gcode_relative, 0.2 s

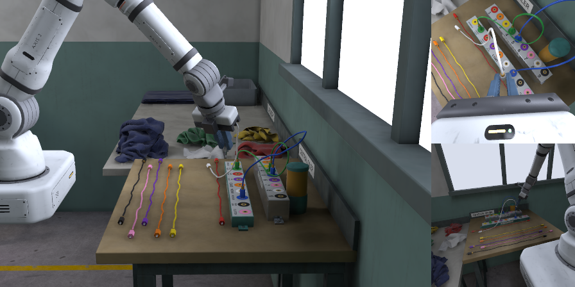R 604 39 1044, 28 42 -86, 85 -53 2, 13. Camera 532 -1305 1420, 3 96 -27, 100 -3 0

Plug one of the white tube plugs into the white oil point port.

G91 G1 X20.3 Y26.1 Z-14.1 A6.3 B-4.3 C-4.4 S0.0
